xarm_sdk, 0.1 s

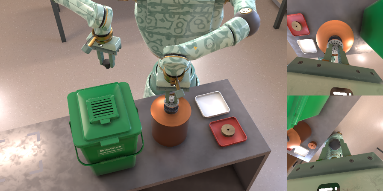R 423 -269 274, 0 1 -100, -31 -95 -1, 32. L 541 -26 216, -1 -1 -100, 0 -100 1, 19. Base. Camera 1278 -60 1131, -63 -6 -77, -6 100 -2
right.set_servo_cartesian([423.4, -269.4, 273.9, -179.7, 0.3, -18.2])
right.set_gripper_position(247)
left.set_servo_cartesian([541.4, -25.7, 215.8, 179.6, 0.3, -0.1])
left.set_gripper_position(145)
base.move(0.0, 0.0, 0.0)

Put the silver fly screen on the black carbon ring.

right.set_servo_cartesian([423.3, -269.3, 273.9, -179.7, 0.3, -18.2])
right.set_gripper_position(171)
left.set_servo_cartesian([541.7, -26.0, 201.8, 179.6, 0.3, -0.1])
left.set_gripper_position(99)
base.move(0.0, 0.1, 0.0)
